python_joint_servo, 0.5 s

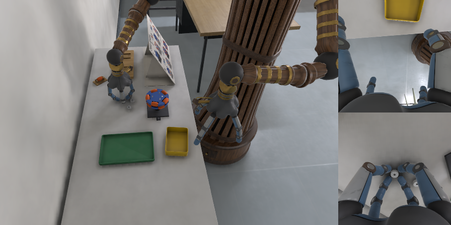R joints 42 49 -90 59 53 -70 -35, 728 -315 20, 0 0 -100, 52 86 0, 33, tips 0 -26 179, 26 0 179, 1 26 179, -26 0 179. L joints 57 45 -86 99 46 -99 127, 642 265 198, 0 0 -100, 0 -100 0, 195, tips 0 110 179, 144 0 159, 0 -110 179, -144 0 159. Torso joints 581. Base. Camera 1257 544 991, -49 -45 -75, -69 72 2
right.servo_j([0.730, 0.859, -1.566, 1.026, 0.931, -1.223, -0.618])
right.gripper.move(0.033)
right.move_thumb(0.000, -0.026, 0.179)
right.move_index(0.026, 0.000, 0.179)
right.move_middle(0.001, 0.026, 0.179)
right.move_ring(-0.026, 0.000, 0.179)
left.servo_j([0.997, 0.794, -1.507, 1.728, 0.803, -1.724, 2.213])
left.gripper.move(0.195)
left.move_thumb(0.000, 0.110, 0.179)
left.move_index(0.144, 0.000, 0.159)
left.move_middle(0.000, -0.110, 0.179)
left.move_ring(-0.144, 0.000, 0.159)
torso.move(0.581)
base.move(0.000, 0.000, 0.000)

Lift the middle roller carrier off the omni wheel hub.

right.servo_j([0.788, 0.895, -1.580, 1.154, 0.938, -1.301, -0.570])
right.move_index(0.027, 0.000, 0.179)
right.move_middle(0.001, 0.027, 0.179)
left.servo_j([0.908, 0.823, -1.542, 1.717, 0.830, -1.690, 2.064])
left.gripper.move(0.172)
left.move_thumb(0.000, 0.094, 0.182)
left.move_index(0.143, 0.000, 0.160)
left.move_middle(0.000, -0.086, 0.184)
left.move_ring(-0.143, 0.000, 0.160)
